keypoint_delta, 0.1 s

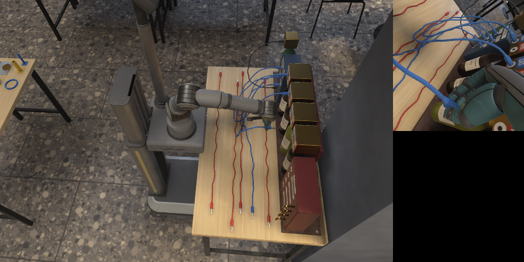R 260 1178 741, 10 96 -27, 24 24 94, 10, tips 12 27 104, 19 49 106, 4 51 105. Base. Camera 1476, -5 85 52, 100 5 0

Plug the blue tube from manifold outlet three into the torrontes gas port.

R513485545508502509498498492t502516495i499489496m500496498 B500500500
